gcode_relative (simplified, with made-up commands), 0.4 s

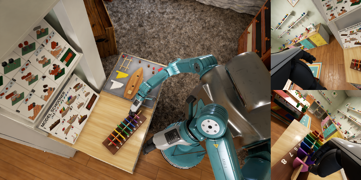R 435 -261 110, 10 6 -99, 87 48 12, 11, tips 15 34 125, 21 60 125, 5 60 125. L 448 71 670, 0 0 -100, -100 0 0, 96, tips 15 12 123, 21 -106 124, 4 -106 125. Base. Camera 568 146 1273, -15 -44 -88, -95 33 0

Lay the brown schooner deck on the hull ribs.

T1 G91 G1 X-2.4 Y-16.4 Z0.2 A-0.1 B0.2 C0.2 S22.2
T1 M100 (thumb) 0.8 -7.8 0.0
T1 M100 (index) 0.1 8.1 0.0
T1 M100 (middle) -1.0 8.1 -0.1
